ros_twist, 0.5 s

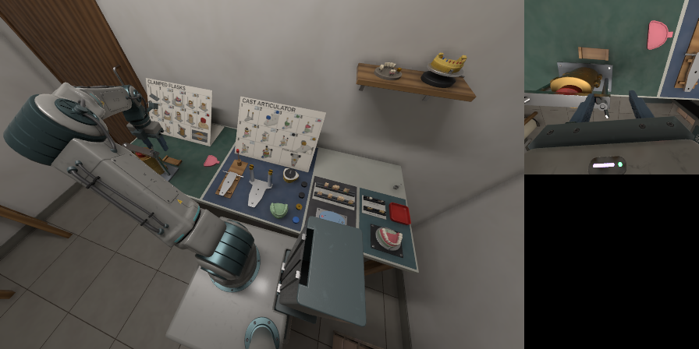R 535 -318 195, -1 1 -100, -99 -10 0, 63. Base. Head -74 54. Camera -54 79 733, 17 -57 -80, -96 -28 0

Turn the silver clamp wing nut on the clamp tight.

twist: {linear: {x: -0.066, y: 0.072, z: -0.003}, angular: {x: 0.00, y: 0.00, z: 0.00}}
gripper: {position: 0.062}
cmd_vel: {linear: {x: 0.000, y: 0.000}, angular: {z: -0.002}}
head: {pan: 0.00, tilt: 0.00}
